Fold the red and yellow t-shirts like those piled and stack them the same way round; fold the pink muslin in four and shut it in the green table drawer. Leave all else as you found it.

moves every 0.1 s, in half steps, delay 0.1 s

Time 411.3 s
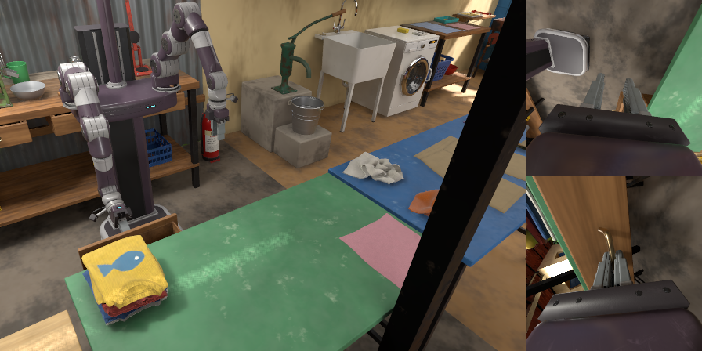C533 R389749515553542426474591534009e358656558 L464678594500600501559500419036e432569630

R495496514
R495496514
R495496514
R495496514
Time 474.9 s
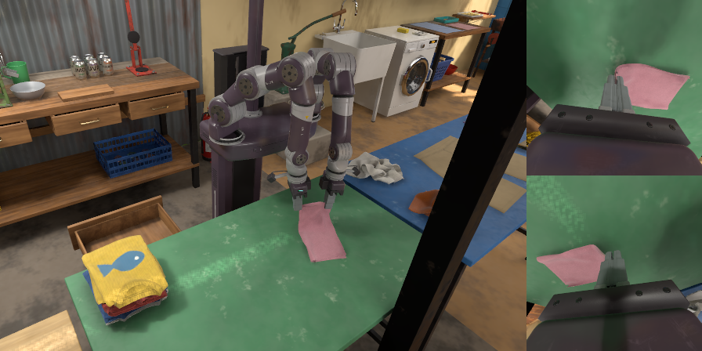C533 R543706521512599506483496598002e529581523 L572708527496600499520500402003e567587556

R506480464502498500500 L506478464502500501500
R508484457 L504482458502500501500
R506488449502498501500 L505486452503500503500
R505492445 L508492447
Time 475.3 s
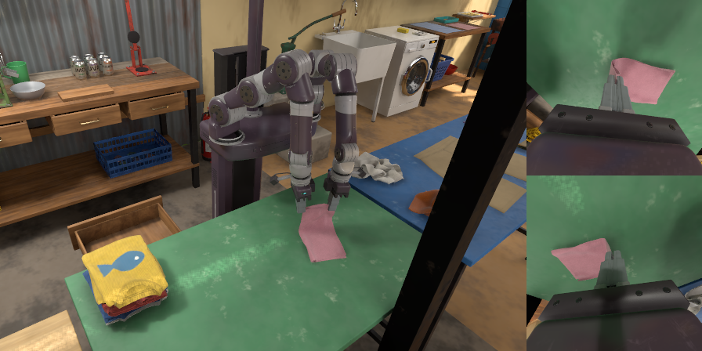C533 R545702512512599508482494598002e526578519 L573704517494600501520503402003e567587554

R505496445502500500500 L507496445502500501500
R508500447504498499500 L506498447502500501500
R506506449 L506502449502500501500
R505512452502498501500 L506512449502500500500
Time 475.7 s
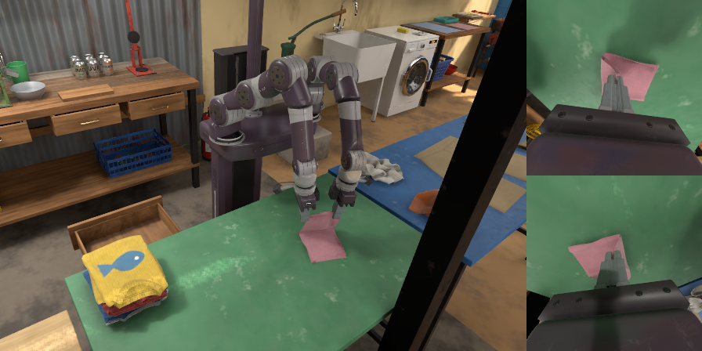C533 R547702499512599511481491598002e522580512 L575703505492600504520506402003e568592549

R505518453 L505518452502500500500
R506524455502500500500 L504524456
R505528462502500500500 L505528462500500500500
R504530466502498500500 L504532466502500500500
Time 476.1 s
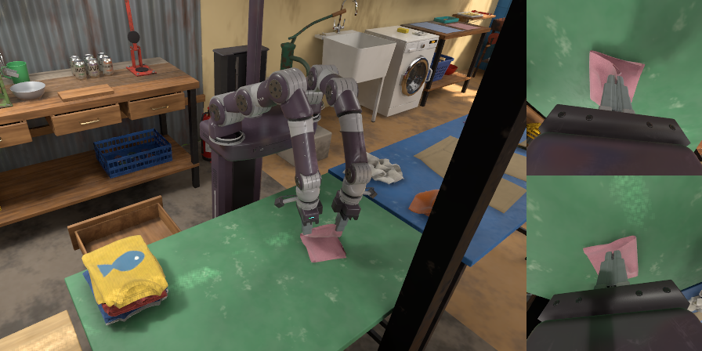C533 R548707488511598514480489597002e522587505 L576708494492599506520508402003e569603543

R504534472 L503536470
R503536479502498500500 L503538477502500500500
R503536485 L503536485
R502532491 L502534491500500500500
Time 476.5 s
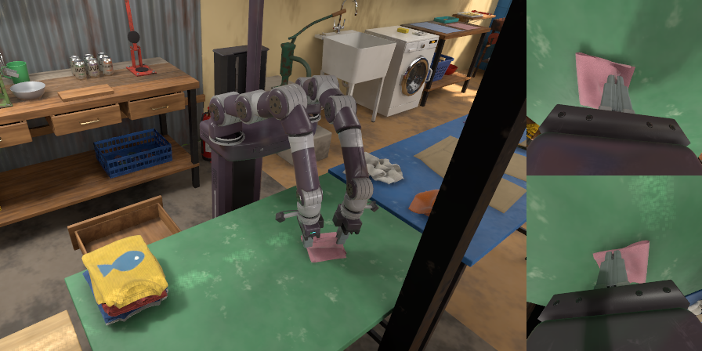C533 R549715482511598516479487597002e523596500 L577716488492599509520510403003e570616538

R501526496500500500500 L501528496500500500500
R500520498 L500520500
R498512500 L500512500500500500500
R499504502500500500500
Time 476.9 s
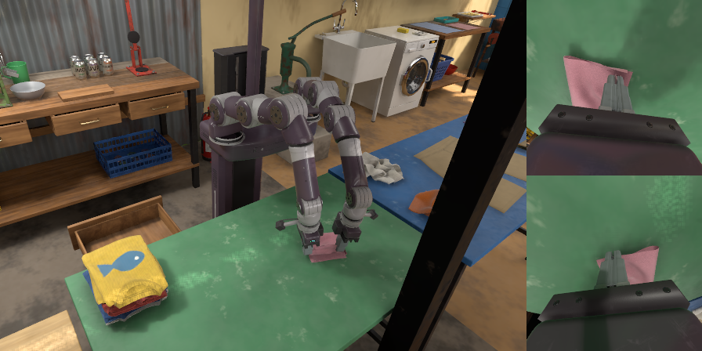C533 R549721481510598516479486597002e524603497 L577722487492599509520511403003e570624537

hold
hold
R500498502500500500528 L499498502500500500527
hold
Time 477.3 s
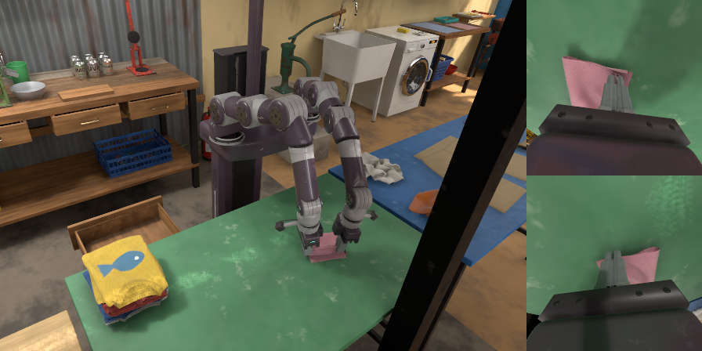C533 R549721481510598517479486597003e524603497 L577722487492599509520511403003e570625537

hold
hold
hold
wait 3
R500498502500498498500 L500498502498500500500
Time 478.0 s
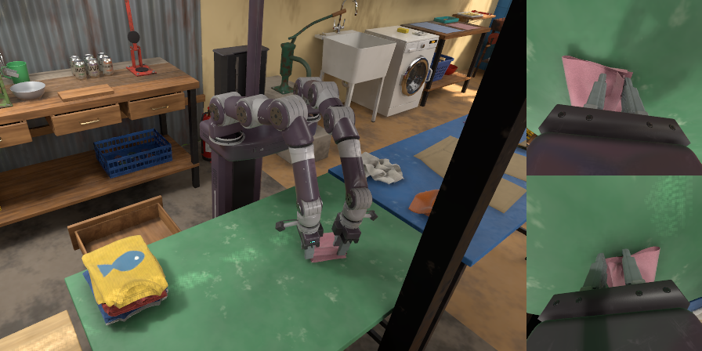C533 R549721481510598517479486597030e524603497 L577722487492599510520511403030e570625537

R500494502 L500496502496500501500
R500490502 L501490504496500499500
R500488502498500499500 L501486504496500499500
R499486502 L499486504496500499500
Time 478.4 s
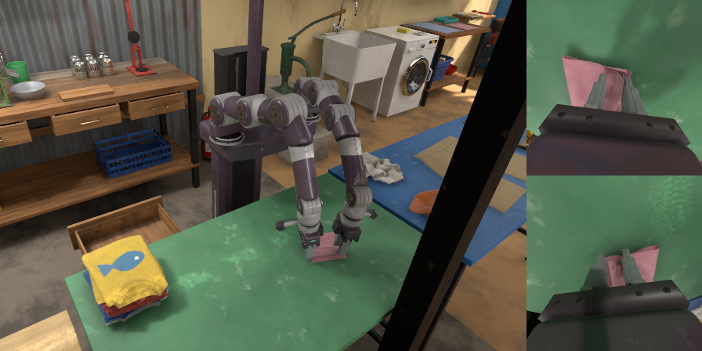C533 R550720481511598516478486596030e523603497 L578721487492599507520508402030e570623537

R499482502498500499500 L499482504494500499500
R499476504496502499500 L499474506494500499500
R498468509496502499500 L500468510496500499500
R497462513496500499500 L501462512496500499500
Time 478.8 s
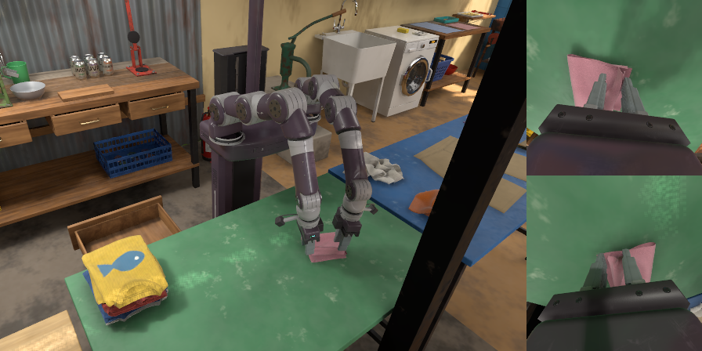C533 R549716481512598514478489597030e523599499 L578717487493600503520504402030e570616538

R495464515496500499500 L500462516496500499500
R496468519496500499500 L501468520496500501500
R494474528496500501500 L500474527
R495480538 L499480537
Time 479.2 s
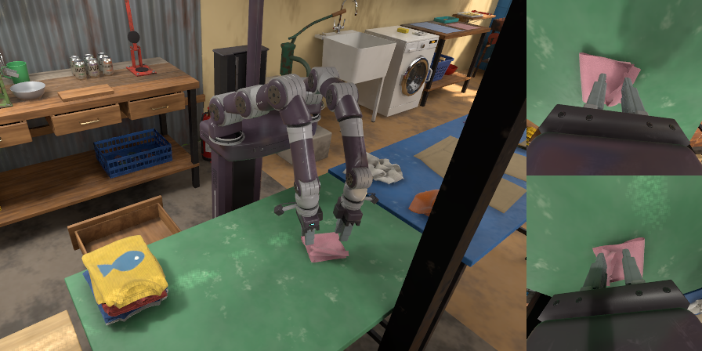C533 R549708485513599510478493597030e521590502 L578710491493600499520501402030e570606541

R493486549499500502500 L497484548
R493488555 L495486557
R494490551498500500500 L496490552
R495494538 L497494540
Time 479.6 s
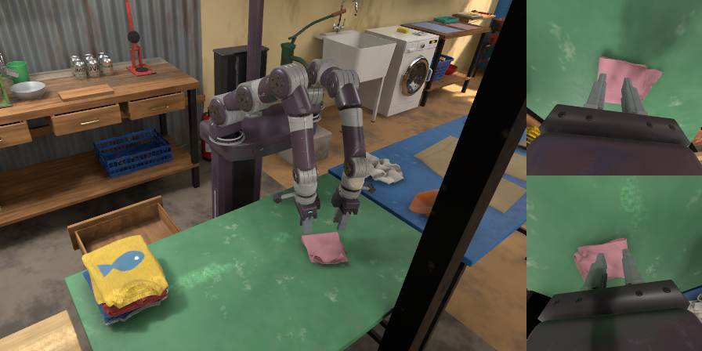C533 R547705495512599509479494597030e523585508 L577707501493600499520500402030e570598546

R495498522 L497496521
L498498507
hold
hold
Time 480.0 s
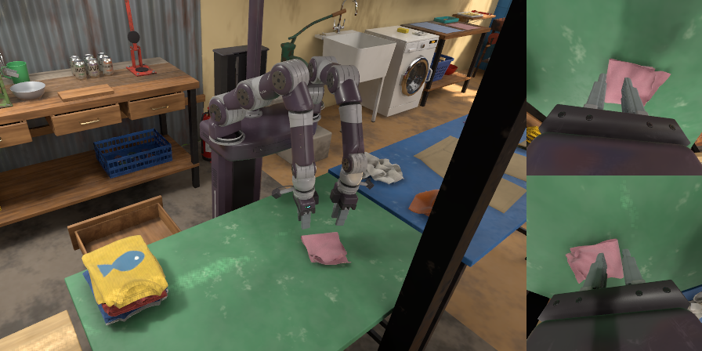C533 R546705499512599508479494598030e523583511 L576706505493600499520501402030e570595548

hold
B507500500
B520500500
L503502497 B530500500
